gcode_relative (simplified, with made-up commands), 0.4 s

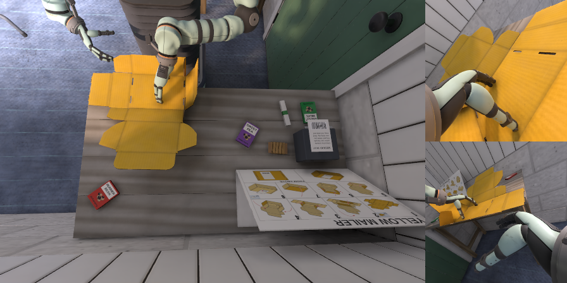R 287 -184 774, -3 94 -34, 98 -3 -18, 81, tips 13 -11 103, 18 89 104, 4 89 105. L 461 19 773, 3 0 -100, -96 29 -3, 81, tips 13 11 103, 17 -89 104, 3 -90 105. Base. Camera 813 144 1500, -20 7 -98, 1 100 7

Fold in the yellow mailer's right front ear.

T1 G91 G1 X20.2 Y37.2 Z25.4
T2 G91 G1 X-0.2 Y0.4 Z0.1
